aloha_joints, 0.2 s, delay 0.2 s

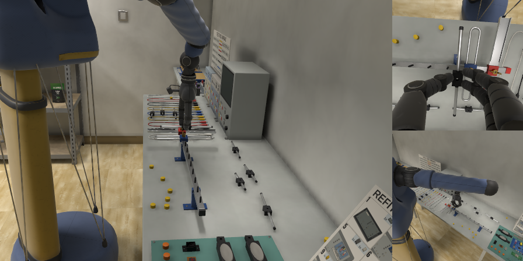R joints 80 99 -110 132 -66 -18 63, 325 -574 166, -1 0 -100, 57 82 -1, 18, tips 0 -21 175, 15 19 178, -15 19 178. Torso joints 900. Base. Camera -589 -1599 676, 64 67 -37, 74 -67 6
[1.392, 1.733, -1.926, 2.304, -1.152, -0.322, 1.099, 0.12, 0.000, -0.021, 0.175, 0.015, 0.019, 0.178, -0.015, 0.019, 0.178, 0.900, 0.000, 0.000, 0.000]

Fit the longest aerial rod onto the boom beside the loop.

[1.346, 1.750, -1.988, 2.239, -1.039, -0.349, 0.991, 0.02, 0.000, 0.002, 0.165, 0.015, -0.001, 0.170, -0.015, 0.000, 0.170, 0.901, 0.000, 0.000, -0.001]
